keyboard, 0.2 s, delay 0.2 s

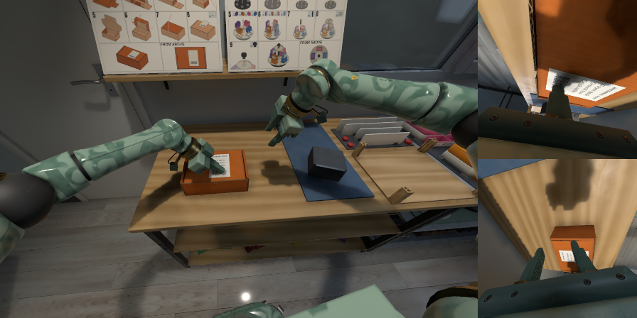R 106 326 423, -33 91 26, 10 31 -95, 50. L -66 438 371, 61 79 6, -9 0 100, 0. Base. Head -14 46. Camera 531, 0 72 70, 100 0 0

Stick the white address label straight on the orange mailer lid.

L> a36 r16 s1 z15
